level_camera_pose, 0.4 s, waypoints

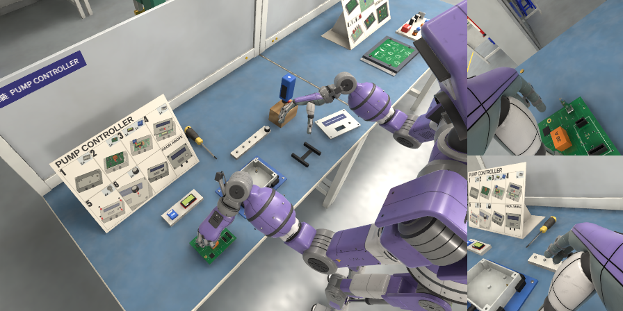R 207 844 764, -35 71 -61, -87 0 50, 96, tips 15 -11 123, 21 100 125, 4 100 125, -12 99 122. L -81 927 377, 0 100 0, 71 0 71, 42, tips 15 -7 125, 15 -84 126, 6 -44 74, -10 -40 66. Base. Camera 1006, -1 80 60, 100 2 0
R552711441465571439413500550096t500500500i500500500m500500500r500500500 L480732344500600500571500571042t500500500i500500500m500500500r500500500 B500500500

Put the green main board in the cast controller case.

R552711441465571439413500550062t500519501i500483500m500481500r500480500 L480740344500600500570500571026t500490499i500513499
